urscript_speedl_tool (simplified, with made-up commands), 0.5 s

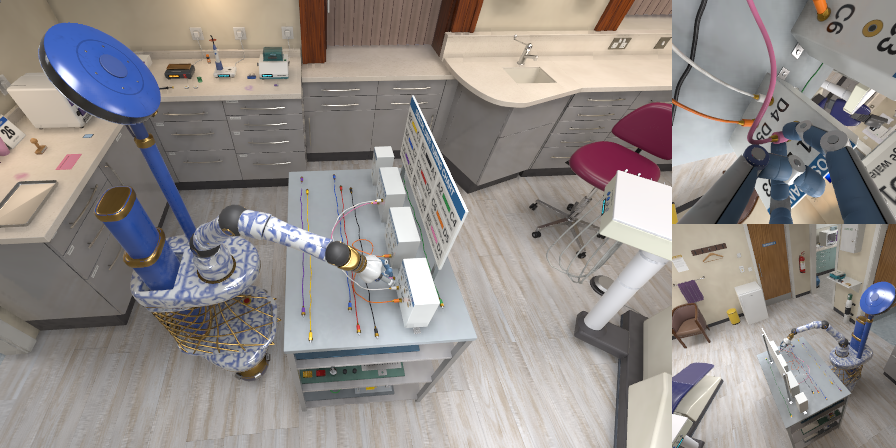R 199 949 585, 73 67 9, 67 -74 10, 18, tips 0 29 102, 11 1 145, -11 -1 145. Base. Camera 1968, 1 75 66, 100 -2 0

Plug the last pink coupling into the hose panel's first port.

speedl(in_tool([0.004, 0.023, 0.045, -0.03, 0.02, -0.01]), a=5)
rq_move(250)
set_thumb([0.000, 0.000, 0.000])
set_index([0.000, 0.000, 0.000])
set_middle([0.000, 0.000, 0.000])
set_base([0.000, 0.000, 0.000])
